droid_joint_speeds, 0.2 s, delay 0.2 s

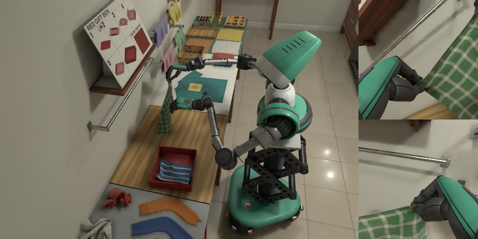R joints 76 48 -61 92 51 -29 57, 691 -126 319, 46 57 -68, 84 -6 53, 0, tips 13 43 124, 22 48 125, 3 50 126, -12 46 122, -28 49 109. L joints 61 35 -59 115 -7 -77 68, 608 84 265, 68 4 -74, -73 -5 -68, 0, tips 14 -45 124, 23 -51 126, 6 -50 126, -12 -47 122, -28 -49 109. Torso joints 257. Base. Camera 209 1222 1303, 22 -70 -68, -97 -26 -6

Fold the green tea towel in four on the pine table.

[0.08, 0.10, -0.13, 0.11, 0.17, -0.01, -0.40, 1.00, 0.000, 0.000, 0.000, 0.000, 0.000, 0.000, 0.000, 0.000, 0.000, 0.000, 0.000, 0.000, 0.000, 0.000, 0.000, -0.07, 0.10, -0.15, 0.16, -0.09, -0.10, 0.14, 1.00, 0.000, 0.000, 0.000, 0.000, 0.000, 0.000, 0.000, 0.000, 0.000, 0.000, 0.000, 0.000, 0.000, 0.000, 0.000, -0.001, 0.000, 0.000, 0.00]
